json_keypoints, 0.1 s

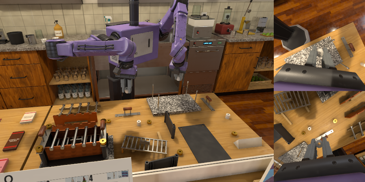R 370 -328 211, 0 -1 -100, -81 -58 0, 21. L 407 51 171, -16 41 -90, 93 37 0, 20. Base. Camera 975 -800 636, -65 58 -49, 67 75 0
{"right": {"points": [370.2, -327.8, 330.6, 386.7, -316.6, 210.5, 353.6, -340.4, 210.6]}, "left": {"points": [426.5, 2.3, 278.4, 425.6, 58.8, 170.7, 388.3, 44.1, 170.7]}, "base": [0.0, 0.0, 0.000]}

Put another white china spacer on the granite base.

{"right": {"points": [369.1, -327.4, 331.1, 377.4, -322.3, 211.1, 361.2, -333.9, 211.1]}, "left": {"points": [425.4, 2.6, 278.8, 415.4, 55.4, 171.1, 396.8, 48.0, 171.1]}, "base": [26.3, 0.9, 0.074]}
